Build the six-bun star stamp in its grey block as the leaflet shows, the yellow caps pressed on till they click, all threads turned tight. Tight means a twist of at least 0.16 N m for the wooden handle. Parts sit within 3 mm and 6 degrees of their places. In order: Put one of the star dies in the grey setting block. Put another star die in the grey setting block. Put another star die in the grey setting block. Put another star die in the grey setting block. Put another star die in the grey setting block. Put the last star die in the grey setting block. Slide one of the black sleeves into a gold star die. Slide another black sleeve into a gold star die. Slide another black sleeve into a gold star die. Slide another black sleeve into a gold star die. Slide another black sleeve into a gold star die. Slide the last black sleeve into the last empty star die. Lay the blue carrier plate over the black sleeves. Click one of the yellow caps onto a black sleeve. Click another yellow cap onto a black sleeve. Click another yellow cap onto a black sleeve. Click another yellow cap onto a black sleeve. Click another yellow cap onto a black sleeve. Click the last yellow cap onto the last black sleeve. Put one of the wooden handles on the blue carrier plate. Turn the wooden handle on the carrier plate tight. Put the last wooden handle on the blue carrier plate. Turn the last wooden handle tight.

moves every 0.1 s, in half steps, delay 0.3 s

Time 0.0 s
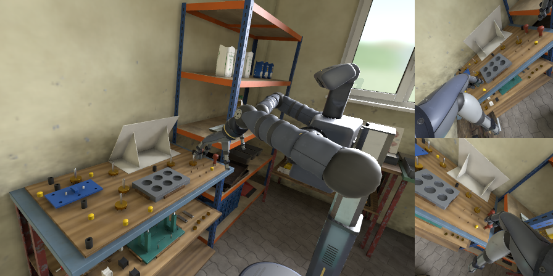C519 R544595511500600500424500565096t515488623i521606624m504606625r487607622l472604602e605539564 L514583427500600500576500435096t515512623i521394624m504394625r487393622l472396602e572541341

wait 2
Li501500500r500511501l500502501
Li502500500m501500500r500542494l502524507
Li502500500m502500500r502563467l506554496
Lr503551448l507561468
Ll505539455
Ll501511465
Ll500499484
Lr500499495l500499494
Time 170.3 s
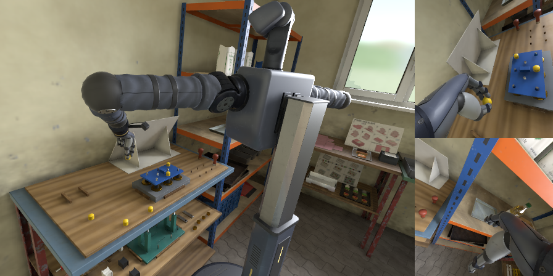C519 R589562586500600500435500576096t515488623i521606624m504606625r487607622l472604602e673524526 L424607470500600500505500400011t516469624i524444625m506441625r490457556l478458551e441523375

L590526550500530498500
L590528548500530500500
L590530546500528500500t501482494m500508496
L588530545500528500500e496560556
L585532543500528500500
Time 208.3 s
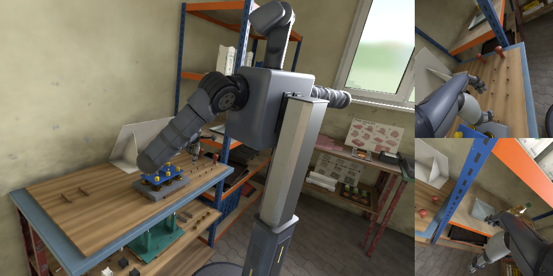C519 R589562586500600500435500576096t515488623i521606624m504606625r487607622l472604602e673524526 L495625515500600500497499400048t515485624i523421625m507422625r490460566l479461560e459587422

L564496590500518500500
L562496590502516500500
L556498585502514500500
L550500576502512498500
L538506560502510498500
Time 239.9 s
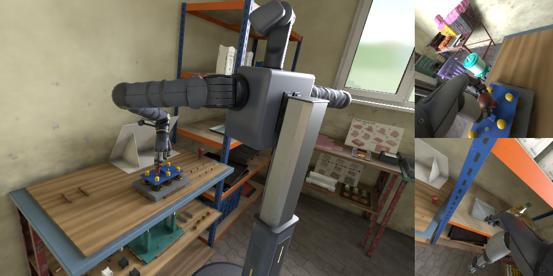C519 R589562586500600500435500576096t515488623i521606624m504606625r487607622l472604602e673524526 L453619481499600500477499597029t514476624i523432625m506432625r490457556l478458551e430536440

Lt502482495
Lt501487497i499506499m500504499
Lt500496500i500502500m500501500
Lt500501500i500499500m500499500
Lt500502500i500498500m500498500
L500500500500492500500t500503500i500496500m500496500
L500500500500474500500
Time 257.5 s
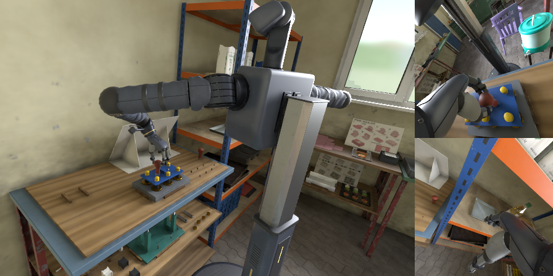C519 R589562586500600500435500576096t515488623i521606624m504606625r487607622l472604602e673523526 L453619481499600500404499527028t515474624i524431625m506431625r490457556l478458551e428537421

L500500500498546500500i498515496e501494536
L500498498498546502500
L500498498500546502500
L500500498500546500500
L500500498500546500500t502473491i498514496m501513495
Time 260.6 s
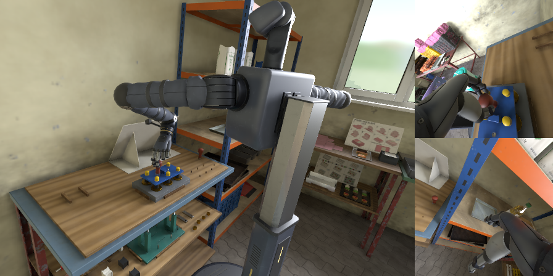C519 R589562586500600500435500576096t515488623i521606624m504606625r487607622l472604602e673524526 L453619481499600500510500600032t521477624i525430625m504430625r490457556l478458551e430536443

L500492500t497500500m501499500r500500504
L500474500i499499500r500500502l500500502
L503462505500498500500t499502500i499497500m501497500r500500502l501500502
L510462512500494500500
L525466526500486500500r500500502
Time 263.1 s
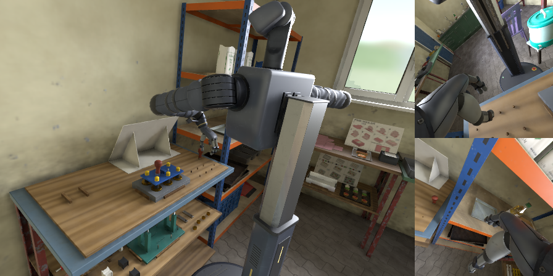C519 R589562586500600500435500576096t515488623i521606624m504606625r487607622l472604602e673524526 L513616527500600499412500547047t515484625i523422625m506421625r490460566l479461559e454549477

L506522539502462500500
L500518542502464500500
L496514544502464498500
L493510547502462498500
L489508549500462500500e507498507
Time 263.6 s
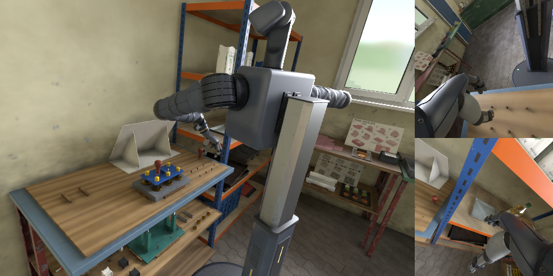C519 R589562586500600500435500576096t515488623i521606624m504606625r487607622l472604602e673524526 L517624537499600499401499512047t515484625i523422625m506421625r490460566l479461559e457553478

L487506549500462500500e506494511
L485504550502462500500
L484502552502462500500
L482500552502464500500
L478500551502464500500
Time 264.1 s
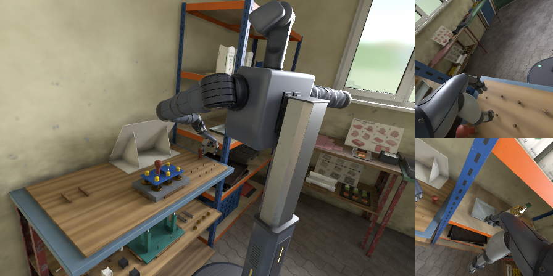C519 R589562586500600500435500576096t515488623i521606624m504606625r487607622l472604602e673524526 L516627548500600499402500480047t515484625i523422625m506421625r490460566l479461559e460554480

L478500553500462500500
L478500555500462500500
L478500555502462502500
L478500551502466502500
L479500543502470500500
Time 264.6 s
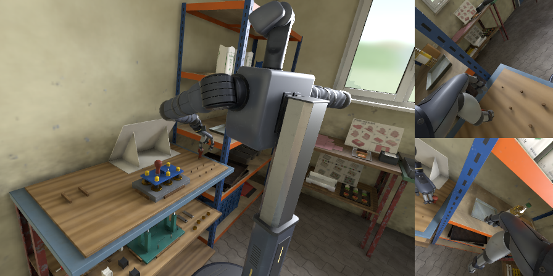C519 R589562586500600500435500576096t515488623i521606624m504606625r487607622l472604602e673524526 L510628564500600499417500444047t515484625i523422625m506421625r490460566l479461559e463554483

L483504534500476500500
L488506525500484500500
L492506515502490500500
L497504506
hold
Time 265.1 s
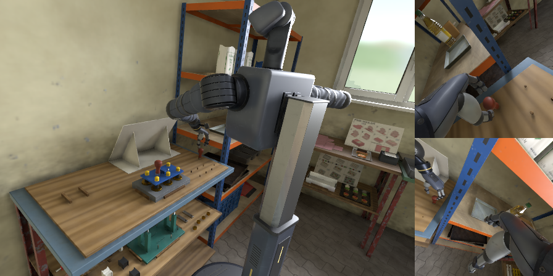C519 R589562586500600500435500576096t515488623i521606624m504606625r487607622l472604602e673524526 L504628577500600499437500422047t515484625i523422625m506421625r490460566l479461559e470553488

hold
hold
hold
L498520500
L498540500t500499500
L500544500t500494499i500502500m500503499r500500499
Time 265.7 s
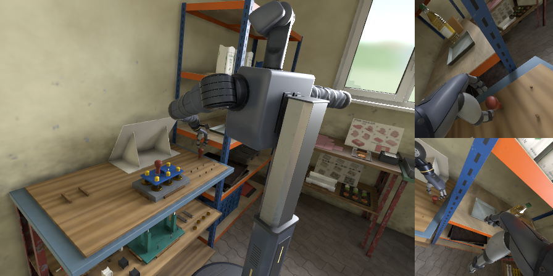C519 R589562586500600500435500576096t515488623i521606624m504606625r487607622l472604602e673524526 L503629579500600500441500419047t515484625i523422625m506421625r490460566l479461559e471553488

L500534500t500496500i500503501m500503500r499500500
L500520500t500495500i500504500m500505500
L500506500500498502500t500497500i500504500m500504500
Lt500496500i500505500m500505500
L498498500500500500500t500497500i500504500m500505500r501500500
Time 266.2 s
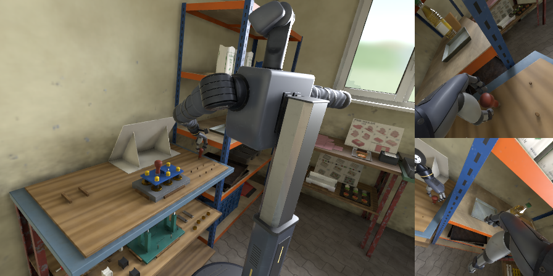C519 R589562586500600500435500576096t515488623i521606624m504606625r487607622l472604602e673524526 L503637579500600500441500420042t515480624i523424625m506424625r490460566l479461559e477558489

Lt500497500i500505500m500504500
Lt500501500i500505500m500505500
Lt500499500i500501500m500501500
Lt500492498i500502499m500502499r500500499l500500499
Lt501484496i499504498m500504498r500500497l501500497
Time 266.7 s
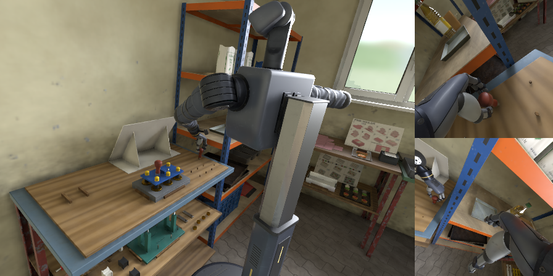C519 R589562586500600500435500576096t515488623i521606624m504606625r487607622l472604602e673524526 L503638579500600500441500419032t515477624i523429625m506430625r490460566l478461559e478559489

Lt501481495i499507498m500507497
L500496500t501484496r500500497l501499497
L502478498i499508498m499508497r500500497l501500498
L498458498l500500498
L481442493500492500500r500500497l500500498
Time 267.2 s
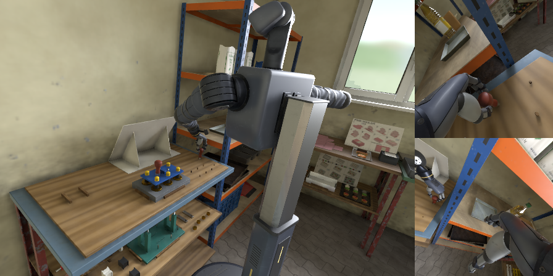C519 R589562586500600500435500576096t515488623i521606624m504606625r487607622l472604602e673524526 L503638579500600500441500419029t515475624i524431625m507431625r490460564l479461558e478559489

L462432484500484500500l500500498
L441428473500476500500r499500497l500499498
L426430465500468498500e411434461
L421434460500464498500
L421440458498462498500r500499499l500499499
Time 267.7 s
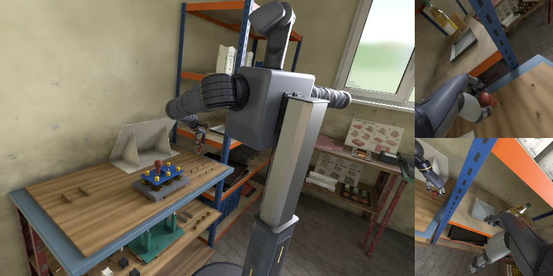C519 R589562586500600500435500576096t515488623i521606624m504606625r487607622l472604602e673524526 L499626578499600500446500416029t515475624i523431625m506431625r491460560l479460554e466552486

L426446455498460500500
L432452452498460500500
L443460447498462498500r500499499l500499499
L454470439500462498500
L472484427500462500500
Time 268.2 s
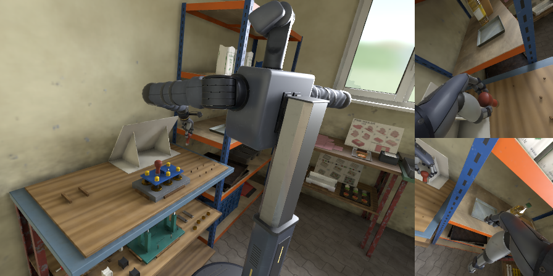C519 R589562586500600500435500576096t515488623i521606624m504606625r487607622l472604602e673524526 L478609567500600500477500403029t515475624i523431625m506431625r490459557l478459552e445535473

L488496417498460500500r500498499
L497508409498460500500e476512442
L500514405498462500500e480514443
L498518403498462500500e482518441
L494520402498462500500e486522441
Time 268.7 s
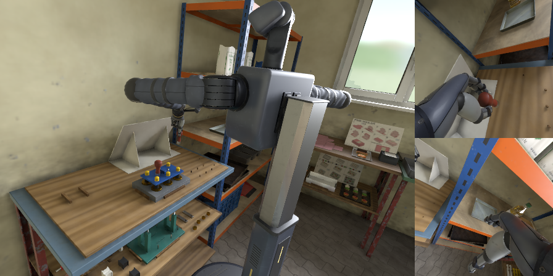C519 R589562586500600500435500576096t515488623i521606624m504606625r487607622l472604602e673524526 L468602548500600501513501401029t515475624i523431625m506431625r490458556l478458551e434532455

L492520402498462500500e490520444
L490518402498460500500
L488520403498460500500
L487522407498462500500
L488524417498468500500
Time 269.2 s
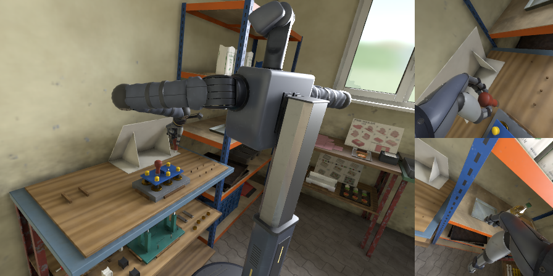C519 R589562586500600500435500576096t515488623i521606624m504606625r487607622l472604602e673524526 L467606525500600501544501410029t515475624i523431625m506431625r490457556l478458551e429537439

L488524430496474499500
L491524450496480499500e501508476
L496520471498488500500e501504490
L498514488
hold
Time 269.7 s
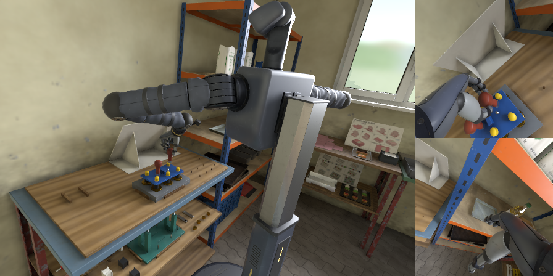C519 R589562586500600500435500576096t515488623i521606624m504606625r487607622l472604602e673524526 L464612499500600501573500432029t515475624i523431625m506431625r490457556l478458551e429542424

hold
hold
hold
Le505510497
Le508524485
L500500498500498500500e511534477
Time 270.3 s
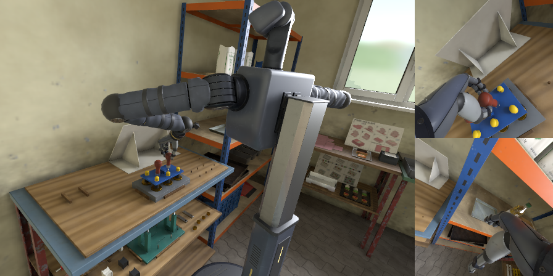C519 R589562586500600500435500576096t515488623i521606624m504606625r487607622l472604602e673524526 L463615495500600500577500436029t515475624i523431625m506431625r490457556l478458551e429543422

Le514538476
Le515538478
Le515536478
Le515530482
hold
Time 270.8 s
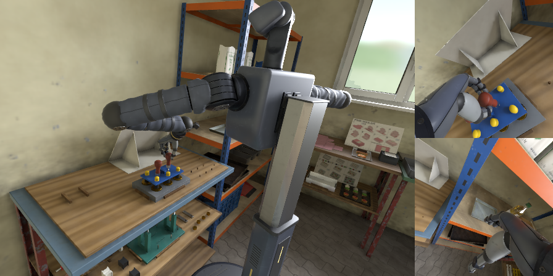C519 R589562586500600500435500576096t515488623i521606624m504606625r487607622l472604602e673524526 L463615495500600500577499436029t515475624i523431625m506431625r490457556l478458551e431549418

hold
hold
hold
L502502502
L502506502
L500508500
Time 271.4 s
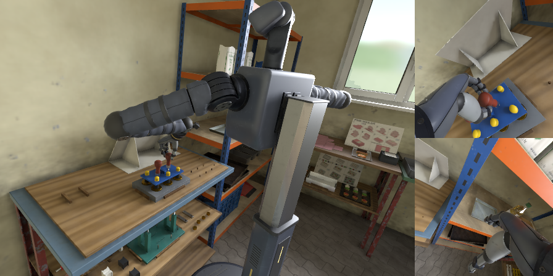C519 R589562586500600500435500576096t515488623i521606624m504606625r487607622l472604602e673524526 L463615495500600500577500436029t515475624i523431625m506431625r490457556l478458551e434555414

L500510498
L500510498
L500510500
L500510500
L500508500
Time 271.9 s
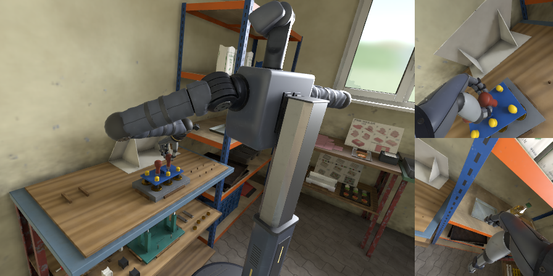C519 R589562586500600500435500576096t515488623i521606624m504606625r487607622l472604602e673524526 L463617495500600500577500436029t515475624i523431625m506431625r490457556l478458551e434556415

L500504500
Lt500484496i499508498m501507498
hold
hold
L500502500500522500500
L500502500500548500500
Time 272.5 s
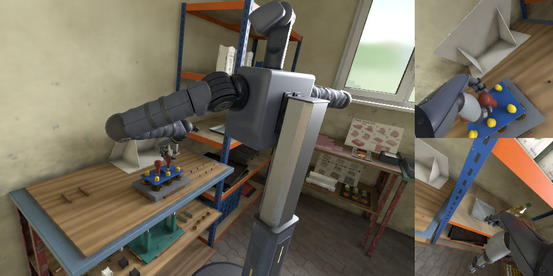C519 R589562586500600500435500576096t515488623i521606624m504606625r487607622l472604602e673524526 L463618495500600500577500436029t515475624i523431625m506431624r490457556l478458551e435557414

L500504500500576500500
L500504498500594500500
L500502498500594498500
L500504498500586498500e486444484
L500504498500576498500
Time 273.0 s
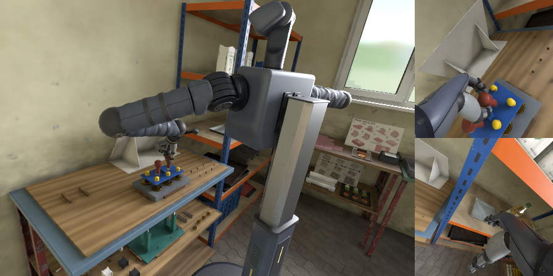C519 R589562586500600500435500576096t515488623i521606624m504606625r487607622l472604602e673524526 L463618495500600499544500410029t515475624i523431625m507431624r490457556l478458551e433551408

L500502498500566498500e486454514
L500502498500556498500
L500502498500552500500e487460532
L500502498500552500500
L500502500500552500500
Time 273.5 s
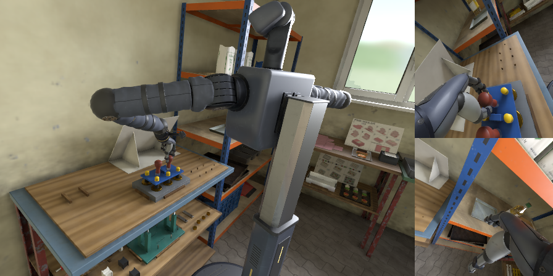C519 R589562586500600500435500576096t515488623i521606624m504606625r487607622l472604602e673524526 L463618495500600500479500402029t514475624i523431625m507431625r490457556l478458551e430537405

L500502500500552500500e499510520
L500502500500554498500t502485497e502528512
L500502498500562498500
L500502498500582500500
L500502500498598500500
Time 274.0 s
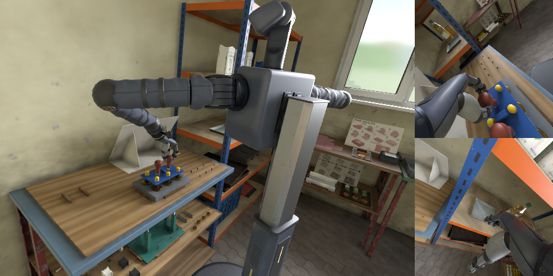C519 R589562586500600500435500576096t515488623i521606624m504606625r487607622l472604602e673524526 L463618495500600500432500427029t515475624i523431625m507431625r490457556l478458551e427531412

L502502500498606500500
L502502498500608500500e509512592
L502502498500608500500
L500502498498608502500e518500596
L500502498498608502500
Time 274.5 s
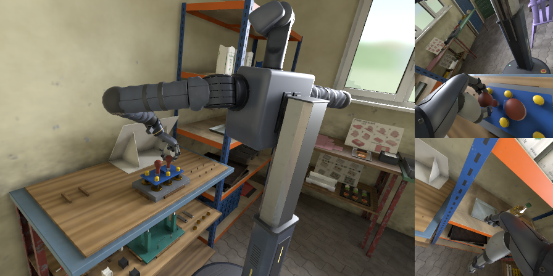C519 R589562586500600500435500576096t515488623i521606624m504606625r487607622l472604602e673524526 L463618495500600500400500491029t516475624i523431625m507431625r490457556l478458551e428538426

L500502498498606502500e524494582
L500502498500606502500e523484574
L500502498500602502500
L500502498498582502500e519486547
L498502500498556502500t500483496i499508499
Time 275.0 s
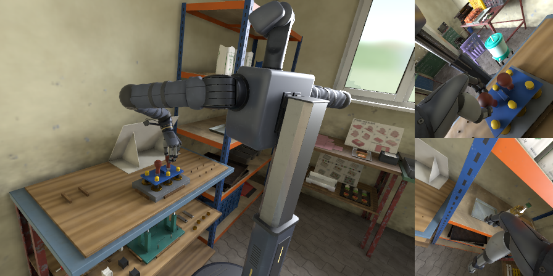C519 R589562586500600500435500576096t515488623i521606624m504606625r487607622l472604602e673524526 L463618496501600501447500584029t516476624i523431625m507432625r490457556l478458551e433538449

L498502500500528502500
hold
hold
Lt499489498i499505499m500504499
Lt500497500i500501500m500501500
